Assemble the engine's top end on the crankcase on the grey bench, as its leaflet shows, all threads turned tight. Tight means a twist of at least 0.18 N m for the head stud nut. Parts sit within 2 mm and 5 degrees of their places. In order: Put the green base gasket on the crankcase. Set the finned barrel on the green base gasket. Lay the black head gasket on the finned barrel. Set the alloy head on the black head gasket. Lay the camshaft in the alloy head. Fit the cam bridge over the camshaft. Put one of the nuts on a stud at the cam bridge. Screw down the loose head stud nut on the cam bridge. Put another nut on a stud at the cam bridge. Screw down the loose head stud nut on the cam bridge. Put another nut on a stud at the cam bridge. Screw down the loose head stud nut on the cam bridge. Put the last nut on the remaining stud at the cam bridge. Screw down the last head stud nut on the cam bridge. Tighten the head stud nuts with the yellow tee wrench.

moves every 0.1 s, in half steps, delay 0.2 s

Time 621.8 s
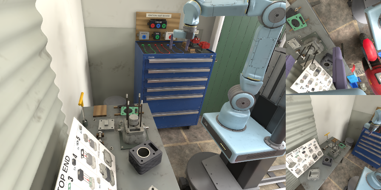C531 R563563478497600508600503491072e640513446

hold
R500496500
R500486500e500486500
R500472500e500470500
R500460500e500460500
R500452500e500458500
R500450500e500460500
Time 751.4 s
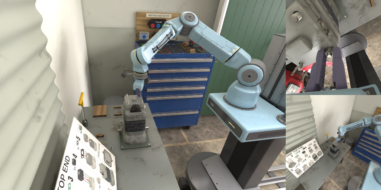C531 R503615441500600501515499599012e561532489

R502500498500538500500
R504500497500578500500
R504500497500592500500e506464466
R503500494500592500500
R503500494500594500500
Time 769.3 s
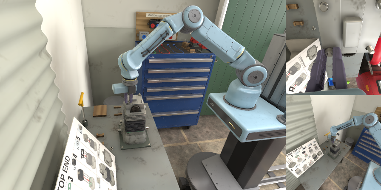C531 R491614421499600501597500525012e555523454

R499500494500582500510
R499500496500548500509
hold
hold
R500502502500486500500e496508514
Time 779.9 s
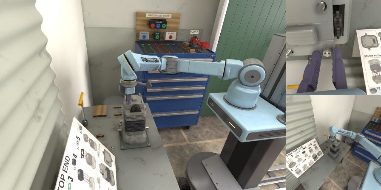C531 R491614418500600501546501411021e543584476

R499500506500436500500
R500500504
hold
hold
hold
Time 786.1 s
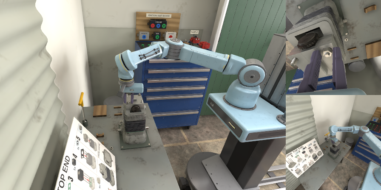C531 R488615420499600501401499484021e545563478

R505502493500390500500e495542495
R509502495500390500500e497542496
R509500495500390500500e497544496
R508500497500392500500e497542494
R508500499502390500500e500538496
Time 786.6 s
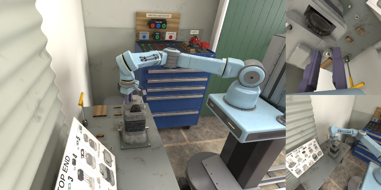C531 R489615418500600500474500403021e544578477

R510504501502388500500e501548494
R510500503500390500500e501544494
R505500507500390500500e503542494
R501500510500398500479
R499502506500436500500
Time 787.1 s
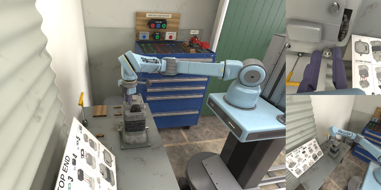C531 R491614418500600501571501429021e544589476

hold
hold
hold
hold
R498500500500546500500e500488504
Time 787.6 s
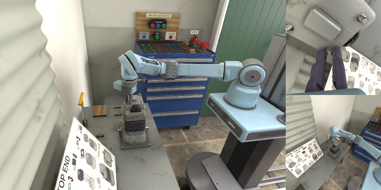C531 R491614419500600501588501452012e544592475

R496500498500590500500
R496500498500606500500e499462510
R494500499500610500500
R494500499500608500500e501454510
R494500499500610498500e500456504
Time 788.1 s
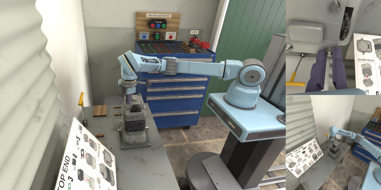C531 R490615418499600501533501406012e544584477

R496500502500608498500
R496500502500606500500e502456504
R496500503500608500500
R498500504500608500500e504454502
R498500504500606498500e504462500
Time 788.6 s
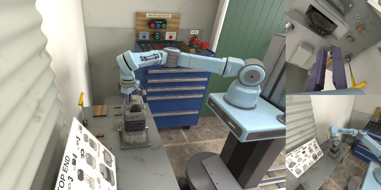C531 R489615419499600501444500417012e544575478

R500500504500608498500
R500500504500606500500e506454499
R500500504500606500500
R502500504500608500500e507454495
R502500502500608500500
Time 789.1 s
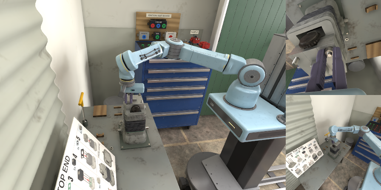C531 R489615421500600501401499514012e546560478

R504500502500604500500e507460493
R504500502500608500500
R504500500500606500500e510456487
R504500500500608500500
R504500499500606500500e510458481
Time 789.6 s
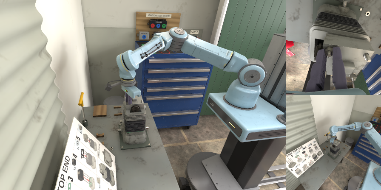C531 R490615422500600501452499588012e548550477

R504500499500608500500
R504500497500606500500e509460475
R502500496502606500500
R502500496502604500500
R502500496502606500500e508466467
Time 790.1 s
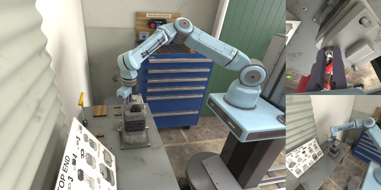C531 R491615422500600500550500587012e550538471

R501500494502608500500
R501500494500608500500
R499500494500608502500
R499500496502602500500e507478463
R496500498502564500500
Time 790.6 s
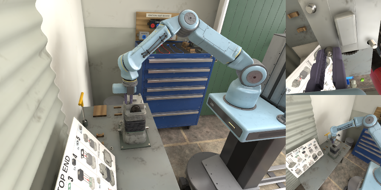C531 R492615421500600500600500504013e553528461

R498500500
R498500500500504500500
hold
hold
R498500500500498500510
R498500500500498500509
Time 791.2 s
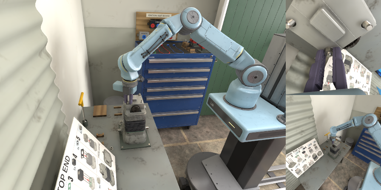C531 R492614420500600501594501466014e554525456

hold
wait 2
R500500500
R502498498
R502482496502496500500
R497468490504492500500
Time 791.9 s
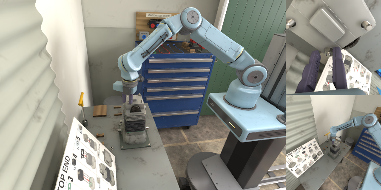C531 R492614420500600501594501466023e554525456

R483472474510482499500
R471486460518470498500
R462498447525462497500
R459502443527458497500
R460512447528454499500
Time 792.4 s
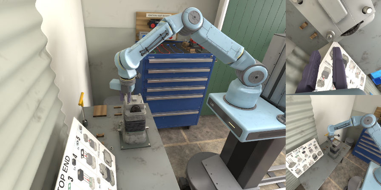C531 R488609415500600509598502479023e553526449

R467526460528454501500
R479546477528454503500
R487564490528454505500
R492574499525454509500e493528489
R494578501522454515500
